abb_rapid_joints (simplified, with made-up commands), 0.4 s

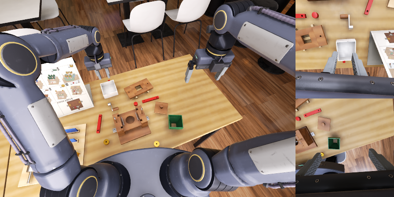R joints 7 0 15 102 -20 81 12, 366 -256 332, 0 0 -100, 0 -100 0, 110. L joints -15 38 -7 80 -17 66 24, 536 162 203, -1 0 -100, -13 99 0, 32. Torso joints 493. Base. Camera 42 -8 733, 53 -6 -84, -11 -99 0
T_ROB_R: MoveAbsJ [7.3,0.2,15.3,101.8,-20.2,81.4,11.7], v10, fine, tool0;
T_ROB_R: g_MoveTo 110.0;
T_ROB_L: MoveAbsJ [-14.9,38.1,-7.3,80.1,-16.7,66.4,23.7], v10, fine, tool0;
T_ROB_L: g_MoveTo 32.5;
Set_torso [493.4];
Set_base [0.0,0.0,0.0];

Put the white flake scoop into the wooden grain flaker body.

T_ROB_L: MoveAbsJ [-9.5,52.5,-8.1,66.9,-15.1,63.4,23.1], v300, fine, tool0;
Set_base [-0.1,0.0,0.0];
